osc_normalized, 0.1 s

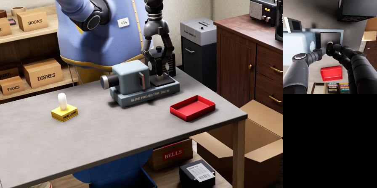R 629 -338 146, 1 0 -100, 43 90 1, 19, tips 0 -22 176, 15 20 178, -15 20 178. Camera 1771 -1643 824, -63 65 -43, 74 66 -8

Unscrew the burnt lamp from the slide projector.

[0.002, -0.002, 0.000, -0.001, -0.001, 0.295, 0.94, 0.000, 0.000, 0.000, 0.000, 0.000, 0.000, 0.000, 0.000, 0.000]
